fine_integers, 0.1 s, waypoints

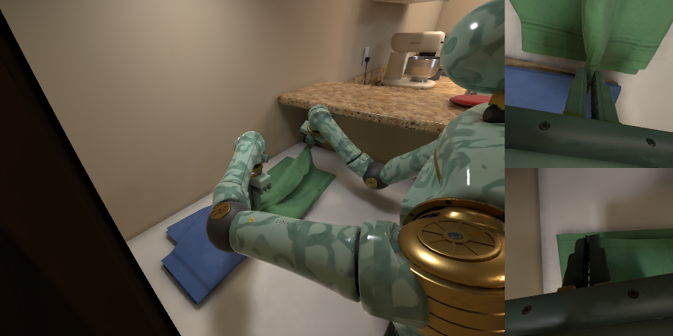R 633 -359 136, 39 -45 -80, -92 -19 -34, 4. L 564 75 97, -7 1 -100, -100 -1 7, 8. Base. Camera 143 478 591, 62 -59 -52, -71 -70 -6
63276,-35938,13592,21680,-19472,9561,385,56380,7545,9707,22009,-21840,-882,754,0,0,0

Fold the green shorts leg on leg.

66225,-36041,10756,21508,-19618,8606,0,57791,7436,8298,21945,-21805,-920,424,1,-2,0
